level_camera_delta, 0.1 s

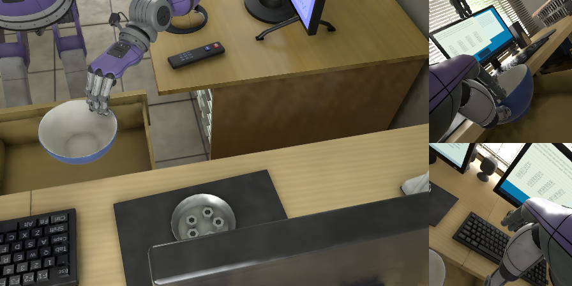R -325 443 454, 0 100 0, 22 0 -97, 96, tips 15 -12 123, 21 106 124, 4 106 125, -13 107 122. L -214 665 594, -24 83 -50, 37 56 74, 1, tips 17 -39 123, 23 -55 126, 4 -54 125, -12 -58 122. Camera 853, 3 80 60, 100 -4 0

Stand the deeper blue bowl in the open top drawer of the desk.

R500500500 L485541497500500500499t503475487i497518492m500508495r500504499
